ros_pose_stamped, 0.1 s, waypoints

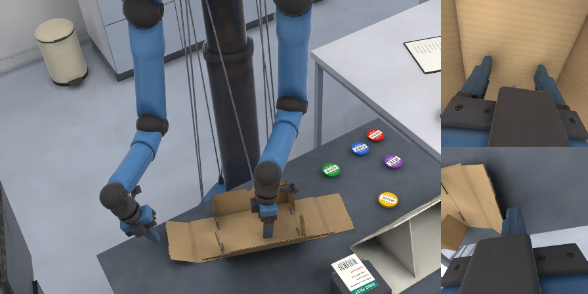R 498 -240 59, -5 34 -94, 15 -93 -34, 0. L 439 90 16, 1 -8 -100, -99 -15 0, 70. Base. Camera 1524 113 1412, -72 -8 -69, -1 99 -11
right_pose: {position: {x: 0.4983, y: -0.2402, z: 0.0586}, orientation: {x: -0.982, y: -0.076, z: 0.012, w: 0.174}}
right_gripper: {position: 0.0000}
left_pose: {position: {x: 0.4392, y: 0.0900, z: 0.0161}, orientation: {x: 0.757, y: -0.653, z: 0.032, w: 0.027}}
left_gripper: {position: 0.0698}
base: {forward: 0.0000, left: 0.0000, turn_left: 0.000}

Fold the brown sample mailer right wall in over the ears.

right_pose: {position: {x: 0.4996, y: -0.2383, z: 0.0593}, orientation: {x: -0.982, y: -0.076, z: 0.013, w: 0.174}}
left_pose: {position: {x: 0.4393, y: 0.0900, z: 0.0208}, orientation: {x: 0.757, y: -0.652, z: 0.034, w: 0.028}}
left_gripper: {position: 0.0700}
base: {forward: -0.0001, left: 0.0000, turn_left: 0.000}
